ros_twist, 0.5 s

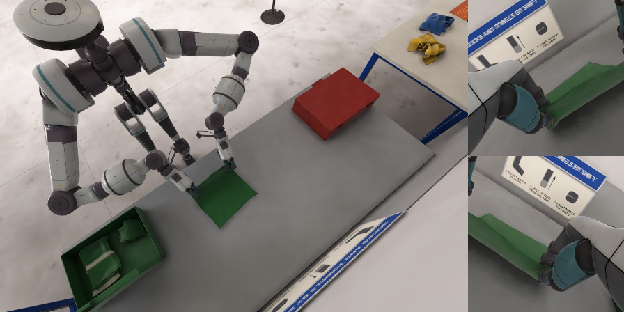R 609 0 904, 31 11 -94, 94 12 33, 0, tips 21 45 154, 31 65 156, 7 64 155. L 610 214 905, 33 -10 -94, -93 13 -34, 0, tips 19 -48 154, 30 -62 155, 6 -61 154. Base. Camera 1030 34 1988, -38 20 -90, 59 80 -7

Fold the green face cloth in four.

right_twist: {linear: {x: 0.055, y: 0.005, z: 0.031}, angular: {x: -0.02, y: 0.18, z: 0.03}}
right_gripper: {position: 0.000}
right_thumb: {thumb_x: 0.000, thumb_y: 0.000, thumb_z: 0.000}
right_index: {index_x: 0.000, index_y: 0.000, index_z: 0.000}
right_middle: {middle_x: 0.000, middle_y: 0.000, middle_z: 0.000}
left_twist: {linear: {x: 0.039, y: 0.000, z: 0.012}, angular: {x: 0.02, y: 0.19, z: 0.04}}
left_gripper: {position: 0.000}
left_thumb: {thumb_x: 0.000, thumb_y: 0.000, thumb_z: 0.000}
left_index: {index_x: 0.000, index_y: 0.000, index_z: 0.000}
left_middle: {middle_x: 0.000, middle_y: 0.000, middle_z: 0.000}
cmd_vel: {linear: {x: 0.000, y: 0.000}, angular: {z: 0.000}}
